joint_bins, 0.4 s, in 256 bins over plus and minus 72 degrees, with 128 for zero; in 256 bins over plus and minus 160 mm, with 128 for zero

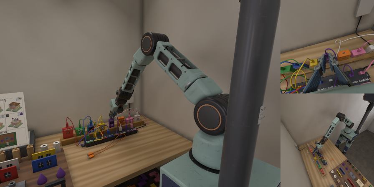R joints 1 49 1 92 26 -7 -24, 772 -23 127, 72 -6 -69, -7 -100 1, 12. Torso joints 434. Camera -192 448 518, 78 -58 -22, -59 -80 0

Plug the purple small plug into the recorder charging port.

126 124 125 128 129 132 128 0 128
